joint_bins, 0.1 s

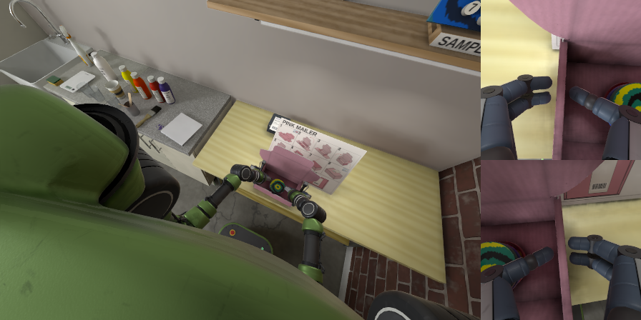R joints -9 -19 103 39 -50 72, 463 -131 47, 58 -9 -81, -7 -100 6, 18, tips 0 -18 127, 12 17 129, -12 18 129. L joints -13 -14 99 41 -54 68, 481 89 46, 59 0 -81, -7 -100 -6, 22, tips 0 19 129, 12 -19 130, -12 -20 130. Torso joints 780. Base. Camera 89 28 916, 42 21 -89, 45 -90 0

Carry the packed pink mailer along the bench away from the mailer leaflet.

128 128 128 128 128 128 35 128 125 131 128 130 129 128 129 129 128 128 128 128 128 128 34 128 131 130 128 127 129 128 127 129 128 128 128 128
